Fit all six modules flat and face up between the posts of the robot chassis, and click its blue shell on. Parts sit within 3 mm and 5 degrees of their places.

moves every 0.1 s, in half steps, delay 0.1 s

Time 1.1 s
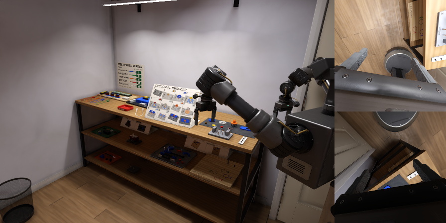C519 R674616554500600500412500453110e731536580 L557614542500600500588500547110e547542482

hold
L508494486e500488486
L519488462e502472462
L533478433e505452435
L544470411e506446416
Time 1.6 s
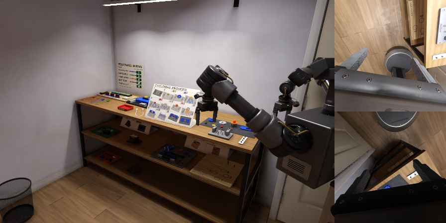C519 R674616555500600500412500453110e731536580 L559613538500600500588500547110e548539479

L551466401e501454412
L552468400e504462412
L545472412e508468420
L538478426e508476434
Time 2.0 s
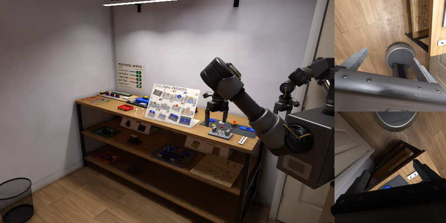C519 R674616554500600500412500453110e731536580 L569607519499600501588500547110e548530462

L526484453
L512492479
hold
L499500502
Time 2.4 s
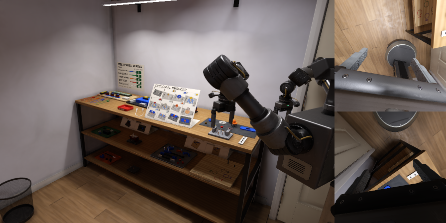C519 R674616554500600500412500453110e731536580 L573604511500600500588500547110e549527453

hold
R501498498
R501492498e500494500 L500494500e500494500
R500484500e500484500 L500484500e500484500
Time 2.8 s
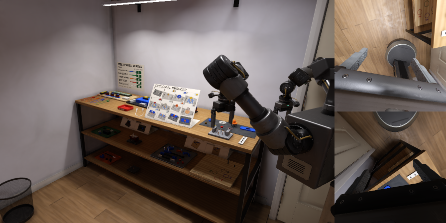C519 R674616554500600500412500453110e731536580 L573604511500600500588500547110e549527453

R500472500e500472500 L500472500e500472500
R500462500e500462500 L500460500e500462500
R500452500e501454498 L500450500e500454500
R500442500e503448495 L500442500e504448498
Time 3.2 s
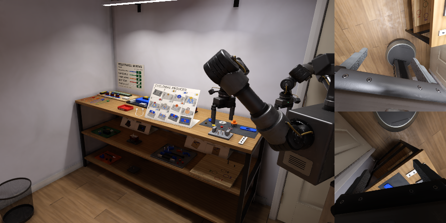C519 R674610554500600500412500453110e731531580 L573598511500600500588500547110e549522453

R500446500e502450497 L501448498e503452500
R500452500e501454498 L501452498e500454500
R500458500e499456502 L501456498e499456502
R500456500e499454502 L500456500e500454500
